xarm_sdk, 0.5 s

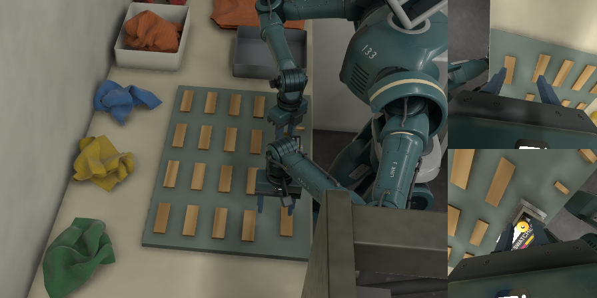R 289 -8 93, 0 -1 -100, -75 -66 1, 36. L 325 288 124, 0 0 -100, 100 -7 0, 64. Base. Camera 439 1240 1334, 1 -69 -72, -100 -4 2
right.set_servo_cartesian([288.7, -8.3, 92.9, 179.4, -0.3, -48.5])
right.set_gripper_position(282)
left.set_servo_cartesian([325.1, 287.9, 124.2, 179.9, -0.2, 86.2])
left.set_gripper_position(495)
base.move(0.0, 0.0, 0.0)

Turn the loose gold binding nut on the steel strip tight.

right.set_servo_cartesian([285.9, -51.9, 141.7, 179.4, -0.3, -49.0])
left.set_servo_cartesian([325.1, 288.0, 124.1, 179.9, -0.2, 86.1])
base.move(-0.2, 0.0, 0.0)
